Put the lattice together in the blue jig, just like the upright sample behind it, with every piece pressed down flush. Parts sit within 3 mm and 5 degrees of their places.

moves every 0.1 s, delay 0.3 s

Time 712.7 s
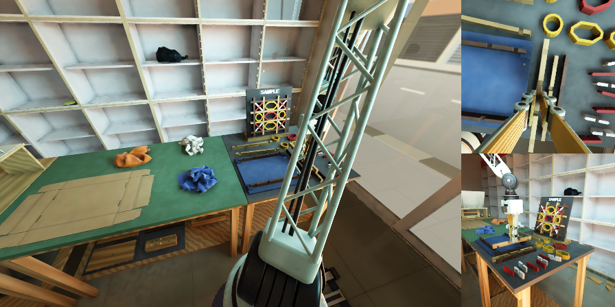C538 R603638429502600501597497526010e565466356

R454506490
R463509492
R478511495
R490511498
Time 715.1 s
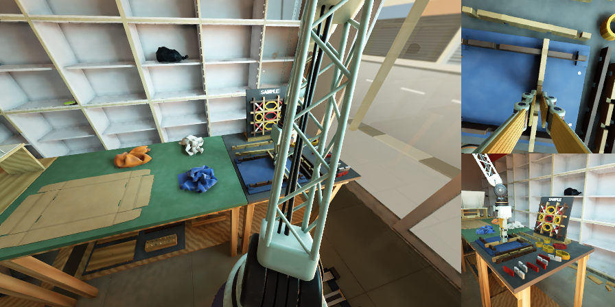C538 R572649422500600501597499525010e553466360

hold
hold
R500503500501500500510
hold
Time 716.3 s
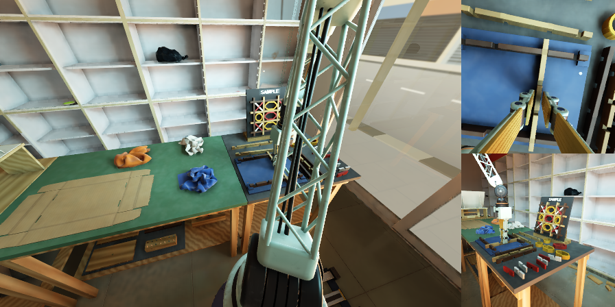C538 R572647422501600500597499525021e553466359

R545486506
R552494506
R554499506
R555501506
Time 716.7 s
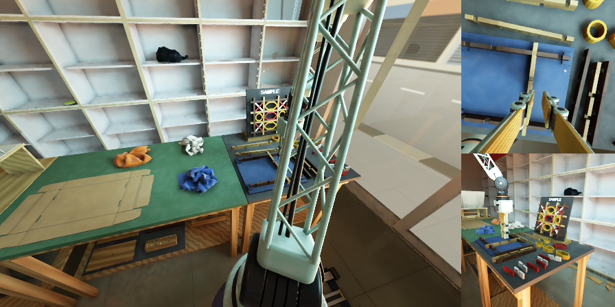C538 R585638424500600500597500525021e556463353

R553503506
R551506506
R543512505500500499497
R533518503
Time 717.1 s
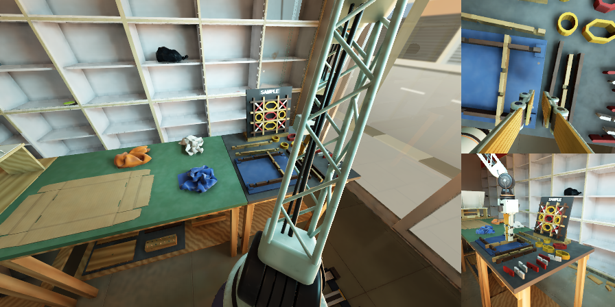C538 R605638426499600500597501525021e569467355

R521520502501501498500
R510517501
R503510500
R500505500
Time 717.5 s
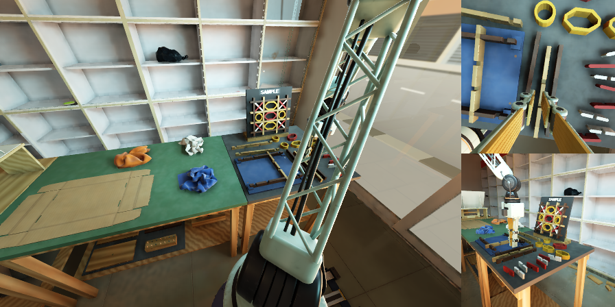C538 R619645428498600500597502524018e578473359

hold
hold
R500504500500499499500
R500507500
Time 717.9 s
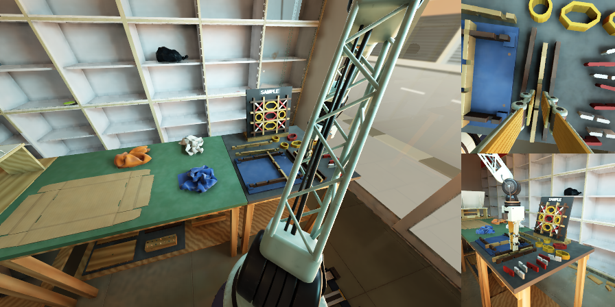C538 R619647428500600500597500524018e579474360

R500511500
R500512500
R500511501
R500508501
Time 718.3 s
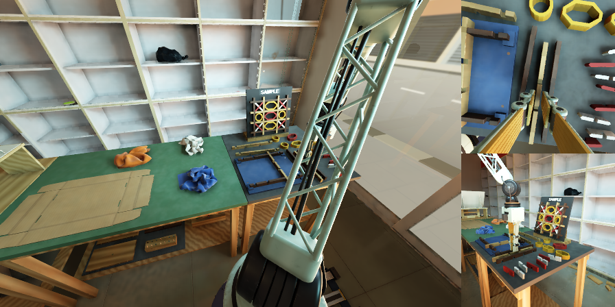C538 R620650428500600500597500525018e580475362

hold
hold
R500500499500500500482
hold
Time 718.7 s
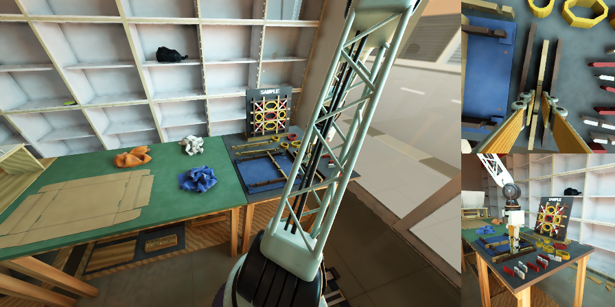C538 R620653428500600500597500525018e581477364

R500500500
hold
hold
hold
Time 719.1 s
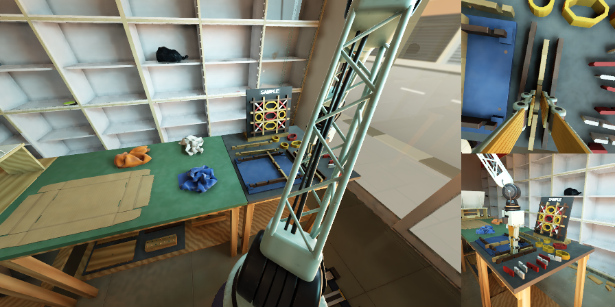C538 R620653428500600500597500525011e581477363

R500499500
R500494500
R499486500
R497475499
R492468499
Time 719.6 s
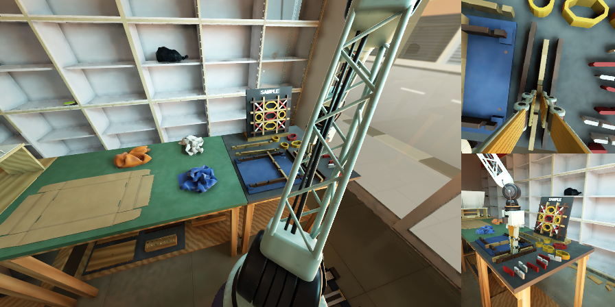C538 R619652428500600500597500525010e580476363

R477469496
R463478494
R451488492
R447495491
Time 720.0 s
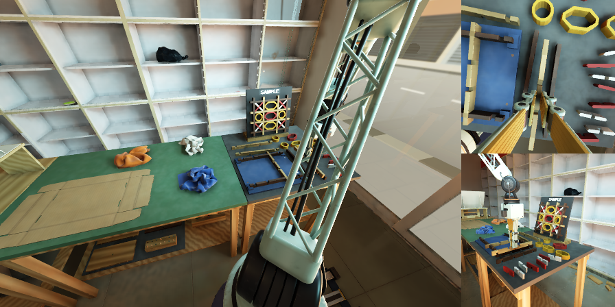C538 R615640427500600501597499525010e574470356

R445499491
R444500490
R444500491
R444500490
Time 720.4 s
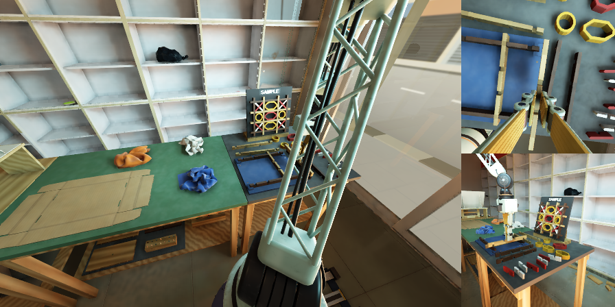C538 R594637424502600501597498525010e561464352

R445500491
R445500491
R446501491
R448503491
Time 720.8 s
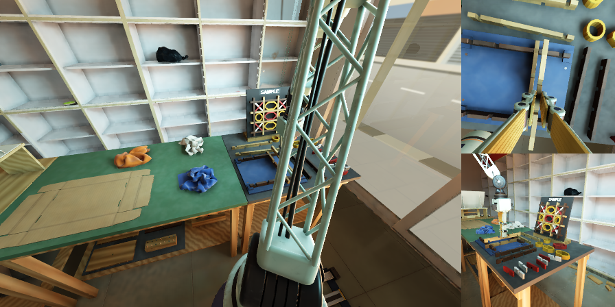C538 R569637419503600501597497525010e549460349

R456506492
R465509494
R479511497
R490511499
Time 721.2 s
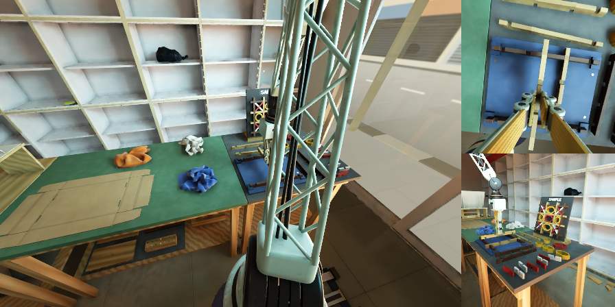C538 R549639416503600501597497525010e538458348

R498507499
hold
hold
hold
